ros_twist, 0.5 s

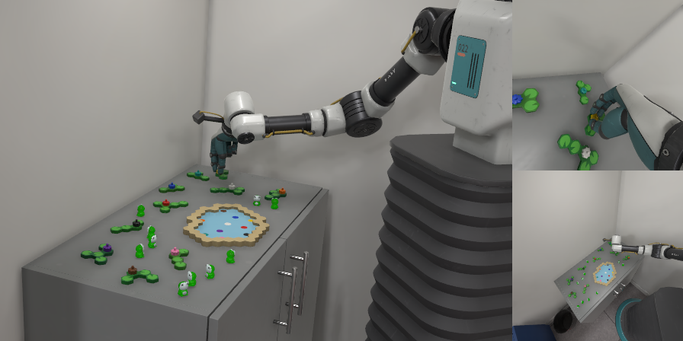R 356 -624 48, -1 0 -100, -4 -100 0, 9, tips 16 34 124, 24 57 125, 6 59 125, -10 41 58, -21 39 53. Base. Camera 895 1029 607, -35 -89 -31, -94 34 7

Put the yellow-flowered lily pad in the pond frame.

twist: {linear: {x: 0.080, y: 0.089, z: -0.001}, angular: {x: 0.00, y: 0.00, z: 1.24}}
gripper: {position: 0.000}
thumb: {thumb_x: 0.000, thumb_y: 0.000, thumb_z: 0.000}
index: {index_x: 0.000, index_y: 0.000, index_z: 0.000}
middle: {middle_x: 0.000, middle_y: 0.000, middle_z: 0.000}
ring: {ring_x: -0.002, ring_y: 0.003, ring_z: -0.004}
little: {little_x: -0.001, little_y: 0.002, little_z: -0.002}
cmd_vel: {linear: {x: 0.000, y: 0.000}, angular: {z: 0.000}}
